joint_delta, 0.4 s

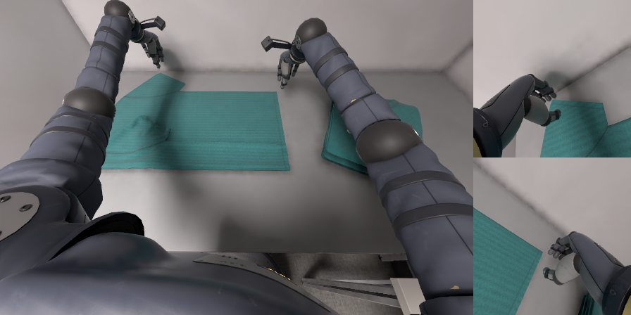R joints 75 -3 -54 46 38 -70 24, 732 35 89, 0 0 -100, 96 28 0, 30, tips 15 24 124, 21 70 125, 4 70 125, -12 70 122, -28 72 109. L joints 67 40 -24 43 38 -68 3, 715 537 89, 3 0 -100, -95 -31 -3, 27, tips 15 -26 124, 21 -68 126, 4 -68 125, -12 -68 122, -28 -70 109. Torso joints 593. Base. Head 17 57. Camera 117 21 491, 52 16 -84, 29 -96 0

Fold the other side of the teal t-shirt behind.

R529465411397576588493501t500500500i500500500m500500500r500500500l500500500 L537478496374497567450499t500500500i500501500m500501500r500500500l500500500 B500500500 E499500
